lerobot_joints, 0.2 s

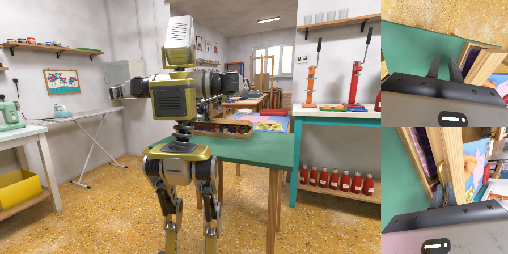R joints 85 15 -108 111 -147 94 26, 477 -43 126, 74 -17 -65, 64 -15 76, 10. L joints 77 61 -79 119 76 -85 -46, 422 229 157, 20 -5 -98, 95 -23 21, 23. Torso joints 425. Base. Camera -856 -281 399, 94 26 -23, 25 -97 -5
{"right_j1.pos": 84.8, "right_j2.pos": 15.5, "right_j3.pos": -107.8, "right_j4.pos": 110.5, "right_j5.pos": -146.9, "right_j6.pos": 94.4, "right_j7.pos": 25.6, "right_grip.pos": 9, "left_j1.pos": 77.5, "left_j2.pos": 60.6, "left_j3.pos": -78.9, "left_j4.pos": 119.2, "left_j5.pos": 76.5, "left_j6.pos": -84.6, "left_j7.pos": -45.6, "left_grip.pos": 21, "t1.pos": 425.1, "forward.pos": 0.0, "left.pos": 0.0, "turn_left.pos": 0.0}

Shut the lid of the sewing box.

{"right_j1.pos": 84.3, "right_j2.pos": 13.7, "right_j3.pos": -112.2, "right_j4.pos": 110.0, "right_j5.pos": -148.9, "right_j6.pos": 94.1, "right_j7.pos": 29.6, "right_grip.pos": 6, "left_j1.pos": 77.5, "left_j2.pos": 60.6, "left_j3.pos": -78.9, "left_j4.pos": 119.2, "left_j5.pos": 76.5, "left_j6.pos": -84.7, "left_j7.pos": -45.5, "left_grip.pos": 21, "t1.pos": 424.9, "forward.pos": 0.0, "left.pos": -0.1, "turn_left.pos": 0.0}
